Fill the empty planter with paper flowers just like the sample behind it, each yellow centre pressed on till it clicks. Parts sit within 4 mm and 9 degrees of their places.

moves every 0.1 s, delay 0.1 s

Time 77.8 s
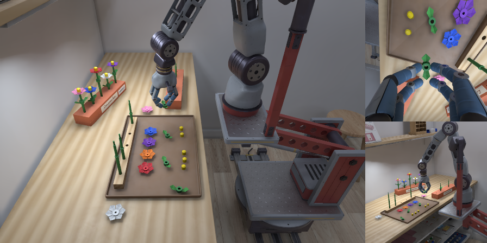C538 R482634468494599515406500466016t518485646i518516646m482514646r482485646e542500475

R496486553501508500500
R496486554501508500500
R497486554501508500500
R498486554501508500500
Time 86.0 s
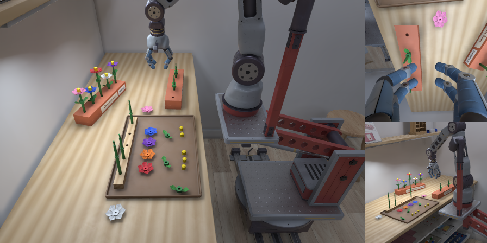C538 R473616511500598518400500502037t518474647i518526647m482526646r482473646e548498487

R478498451
R479498452
R478499452
R478500452
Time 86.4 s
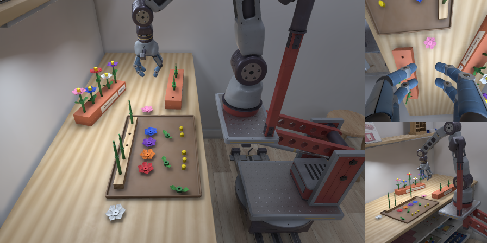C538 R464615490501598518400500503037t518474647i518526647m482526646r482473646e542499483

R478502452
R480503454
R482505458500501501500
R484506464
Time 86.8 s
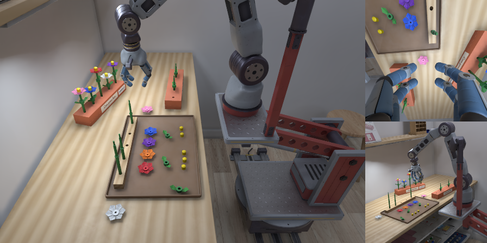C538 R455615470500598518400500503037t518474647i518526647m482526646r482473646e533502477

R487509472
R491511480499500500500
R495510488
R497507495
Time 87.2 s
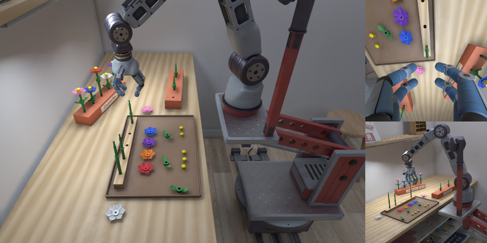C538 R450619459500598518400500504037t518474647i518526647m482526646r482473646e525505471

R499504499
hold
hold
hold
hold
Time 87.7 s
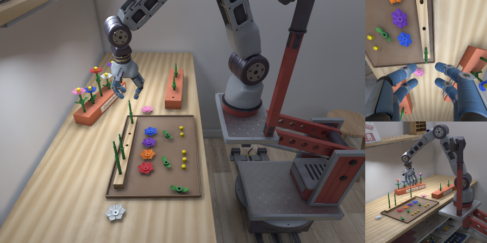C538 R450621458500598517400500504037t518474647i518526647m482526646r482473646e524506470

R500507499t500504500i500497500m500497500r500503500
R499515499t500505500i500495500m500495500r500505500
R499520499t500505500
R500519499500499499500t500505500i500495500m500495500r500505500
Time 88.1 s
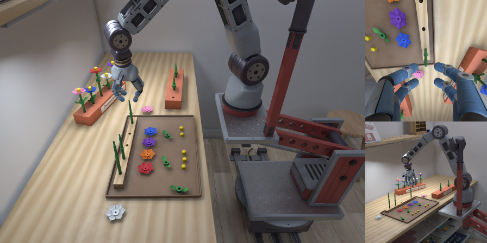C538 R450625458500598517400499504030t518478647i518523647m482523646r482476646e522507470

R500516499t500505500i500495500m500495500r500505500
R500510500500500500500t500505500i500495500m500495500r500505500
R500505500t500505500i500495500m500495500r500505500
Rt500505500i500495500m500495500r500505500
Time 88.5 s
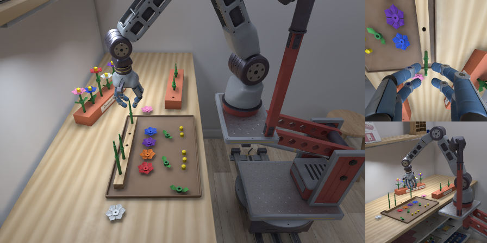C538 R450631458501598518400500503018t518484647i518518647m482518646r482482646e518509469

Rt500505500i500495500m500495500r500505500
Rt500505500i500495500m500495500r500505500
Rt500505500i500495500m500495500r500505500
Rt500505500i500495500m500495500r500505500
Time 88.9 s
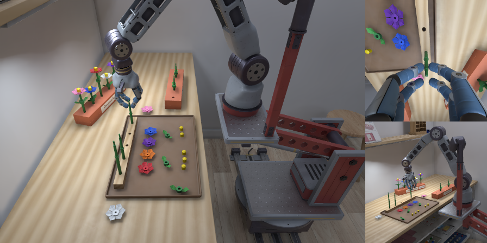C538 R450631458501598518400500503007t518490647i518513647m482512647r482488647e518509468

Rt500500499i500499500m500495500r500505500
Rt500499499i500500499m500495500r500505500
R500496500m500495500r500505500
R500491500t500505499i500495498m500498498r500502498
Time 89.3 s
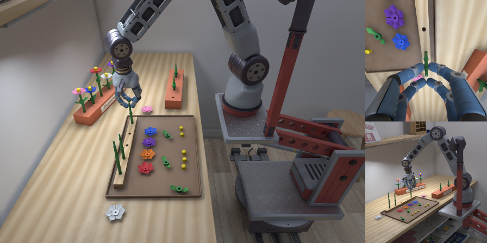C538 R450631458501598518400500503007t518489646i518512647m482507647r482493647e518509469

R500484500i500494498m500498498r500502498
R500479500
R502477502
R506478506i500495499
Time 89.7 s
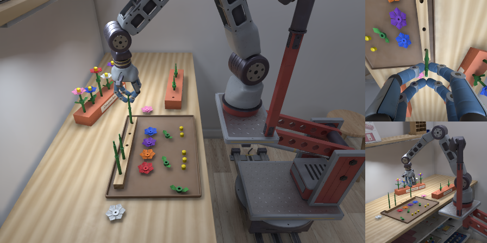C538 R450623458501598517400500503004t518491647i518512647m482507646r482493646e521507470

R513480515
R520482524
R527485532
R533487537
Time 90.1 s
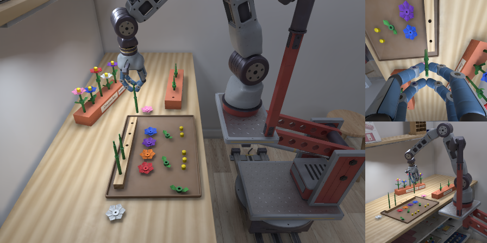C538 R456615465500598517400500503004t518491647i518512647m482507646r482493646e531503474

R536489540
R536491540
R536494540
R535496540
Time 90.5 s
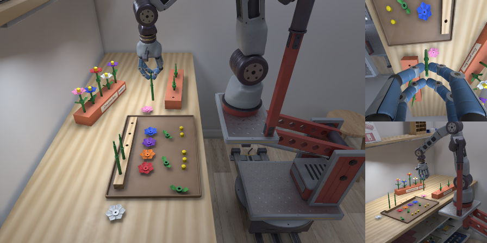C538 R472611482500599517400500503004t518491647i518512647m482507646r482493646e548498481

R532499537
R529502532
R522507524
R516510517
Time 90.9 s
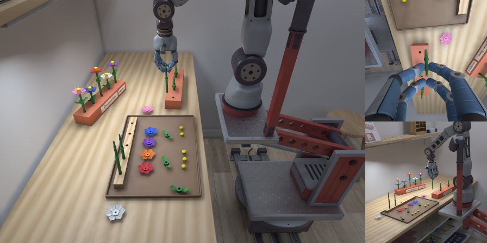C538 R485611497500599517400500503004t518491647i518512647m482507646r482493646e562496483

R509510510
R504508505
R500505501
hold
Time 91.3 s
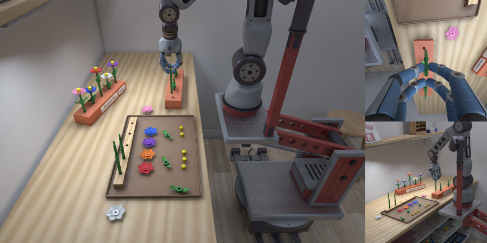C538 R489615501501598517400500503004t518491647i518512647m482507646r482493646e563496484

hold
R500500500
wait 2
R501502500
R503504499
R505505499
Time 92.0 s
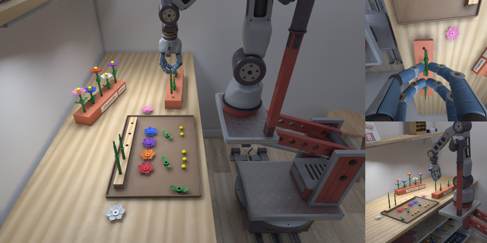C538 R489615501501598518400500503004t518491647i518512647m482507646r482493646e562496484

R505505499
R503505499
R501505500
R500506500
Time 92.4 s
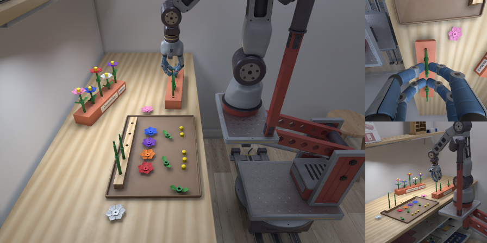C538 R490618501501598518400500503004t518491647i518512647m482507646r482493646e562496484

R500506500
R500507500
R500508500
R500509500
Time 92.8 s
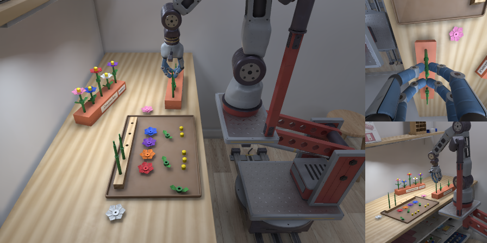C538 R490620501501598518400500503004t518491647i518512647m482507646r482493646e560497484

R501510500
R500510500
R500509500
R500507500
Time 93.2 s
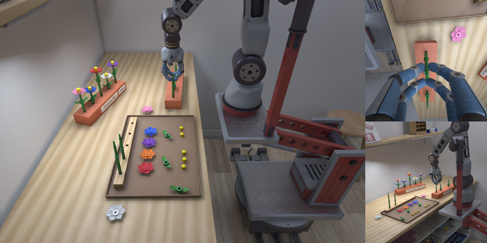C538 R490624501501598518400500503004t518491647i518512647m482507646r482493646e557497484

R500505500
hold
hold
R500500500
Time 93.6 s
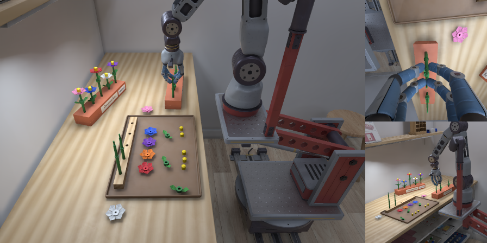C538 R490627501501598518400500503004t518491647i518512647m482507646r482493646e555497484

hold
Rt500502499i500496498m500499499r500501499
Rt500501500i500499500m500499500r500501500
R500499500t500499500i500501500m500501500r500499500
hold
R500498500t500499500i500501500m500501500r500499500
R500495500t500499500i500501500m500502500r500498500
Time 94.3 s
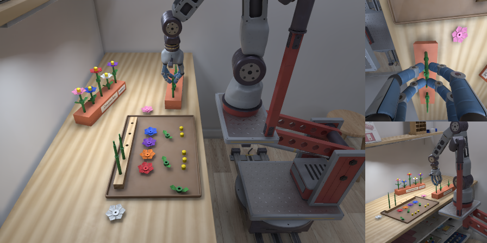C538 R490626501501598518400500503007t518490647i518513647m482508646r482492646e555497484

R500491500t500497500i500503500m500503500r500497500
R500484500t500493499i500506499m500507500r500493500
R500479499t500491499i500509499m500510500r500490500
R500480497t500489500i500510500m500513501r500487501
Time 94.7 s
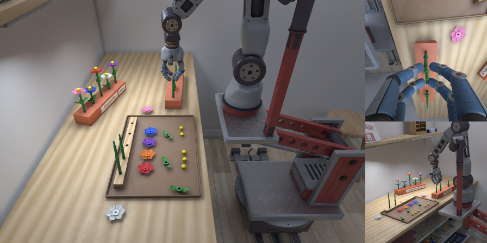C538 R490622501501598518400500503013t518487647i518515647m482511646r482489646e559497484

R499485493t500489500i500511500m500513501r500487501
R499491484499499500500t500491500i500509500m500511500r500489500
R499496474499498500500i500505500
R498502463498496500500m500504500r500496500
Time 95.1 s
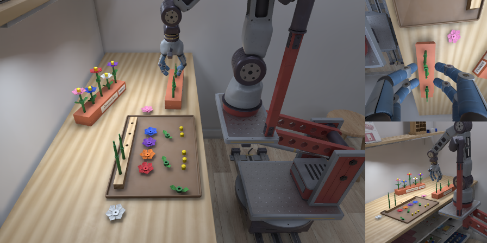C538 R490616497500599517400500503037t518474647i518527647m482525647r482475647e564496483

R497506456498493500500
R498510451497492500500
R498512449496492500500
R497514448496492499500
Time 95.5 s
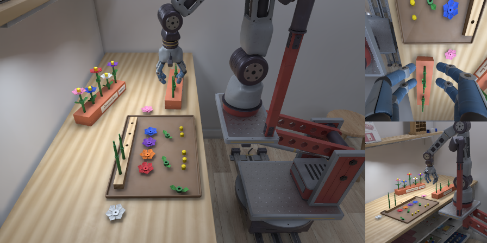C538 R489618479499599515400500494041t518471646i518529647m482528647r482471647e562496482

R497515448496492499500
R497516449496491499500
R498517449496491500500
R497518449496492500500
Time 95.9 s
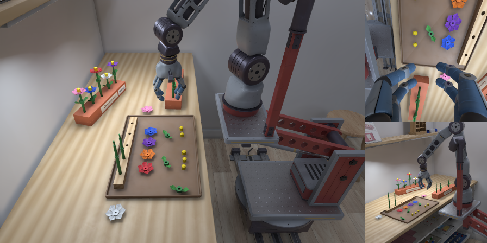C538 R488624457499599510402500482041t518471646i518529647m482529647r482471647e552497477

R497518449496492499500
R497518450496492499500
R497519450496492499500
R497520451496492499500
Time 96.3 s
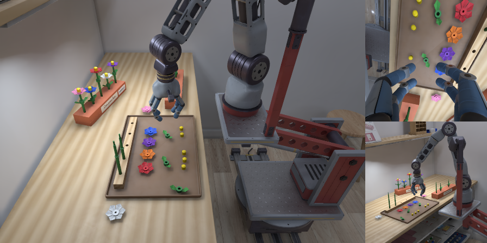C538 R487631435498600506405500470041t518471646i518529647m482529647r482471647e542501467

R497521453497492499500
R498521458497493499500
R498521464497495499500
R499519474498497499500
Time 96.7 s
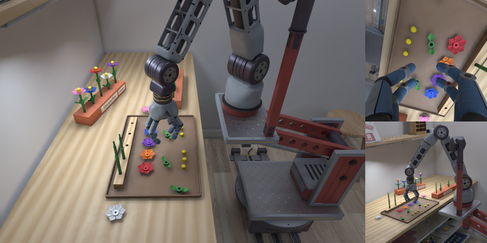C538 R486640415500600502409500459041t518471646i518529647m482529647r482471647e532506454

R499517482499498500500
R500513489
R500509495
hold
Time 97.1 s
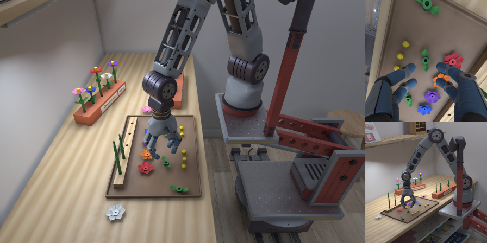C538 R486647406500600500410500456042t518471646i518529647m482529647r482471647e527511446

R500501500
hold
hold
R500500501
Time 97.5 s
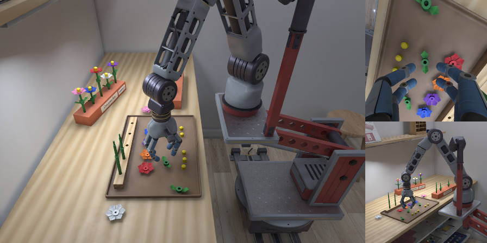C538 R485648405500600500410500456042t518471646i518529647m482529647r482471647e527512446

hold
hold
hold
hold
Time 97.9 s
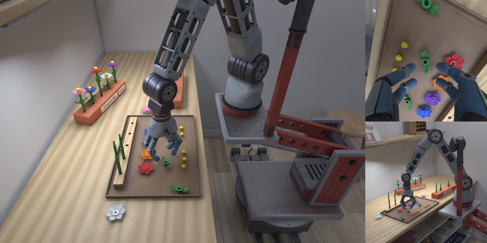C538 R485648406500600500410500456042t518471646i518529647m482529647r482471647e527511446

R501506500t500503500i500496500m500496500r500504500
R501513501t500507500i500493500m500493500r500507500
R501517502t500510500i500490500m500490500r500510500
R501516501t500511500i500489500m500489500r500511500
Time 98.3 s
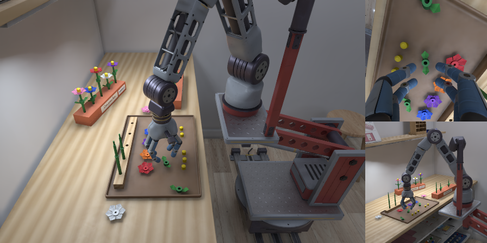C538 R486651406500600500410500456036t518474646i518526647m482526647r482474647e525513444

R500512500t500501500i500497500m500498500r500502500
R500508500t500501499i500497499m500498499r500502499
R500504500t500502500i500498500m500498500r500502500
Rt500501500i500498500m500498500r500502500
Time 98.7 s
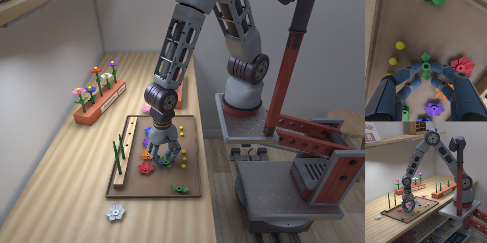C538 R486656406500600500410500456021t518481646i518518647m482519647r482481647e523515442

hold
Rt500501500i500498500m500498500r500502500
Rt500501500
R500499500
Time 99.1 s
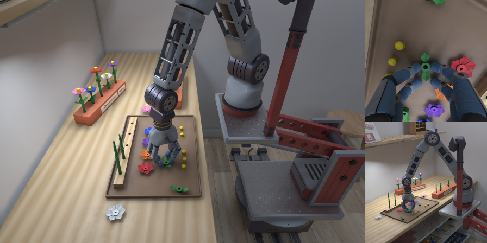C538 R486657406500600500410500456018t518482646i518517647m482517646r482483646e522515442

R500496500t500501500i500498500
R500492501t500502500i500498499
R500486503m500499500r500501500
R500481508i500498499
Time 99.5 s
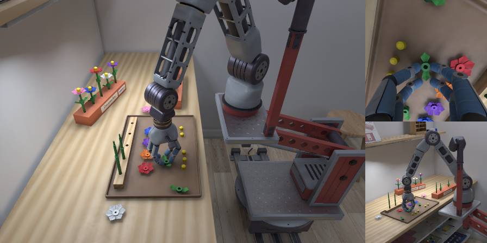C538 R486655406500600500410500456017t518483647i518516647m482515646r482485646e523514443

R500477518500501500500
R499475528500503500500
R500473537500506500500
R500473543500508500500
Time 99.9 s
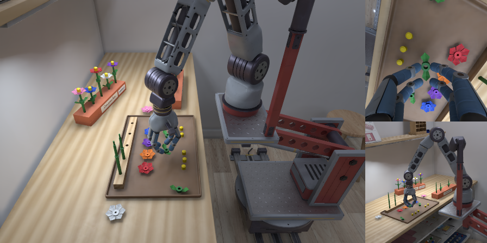C538 R486646414500600500409500458016t518483647i518516647m482514646r482486646e529508451

R500474546501508500500
R499476547501508500500
R500476548501508500500
R500477549501508500500
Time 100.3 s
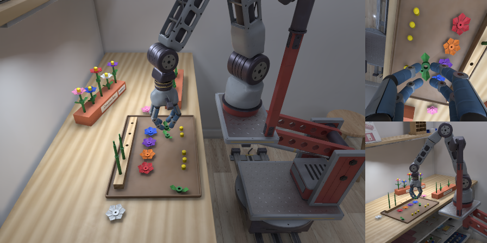C538 R486634433500600499405500469016t518484647i518516647m482514646r482486646e539501466

R500477548501508500500
R500478549500508499500
R500479549500508499500
R499480550501508500500
